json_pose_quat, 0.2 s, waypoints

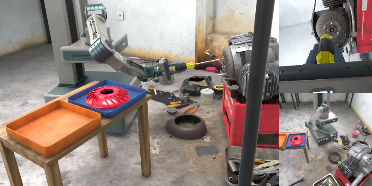R 556 -51 395, 97 12 19, 17 15 -98, 31. Base. Camera 746 -1589 952, -25 87 -42, 97 25 -6
{"arm": {"position": [0.556, -0.051, 0.395], "rotation": [0.608, -0.452, 0.451, -0.472], "gripper": 0.031}, "base": [0.000, 0.000, 0.000]}

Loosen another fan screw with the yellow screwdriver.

{"arm": {"position": [0.558, -0.052, 0.396], "rotation": [0.713, -0.319, 0.552, -0.293], "gripper": 0.021}}
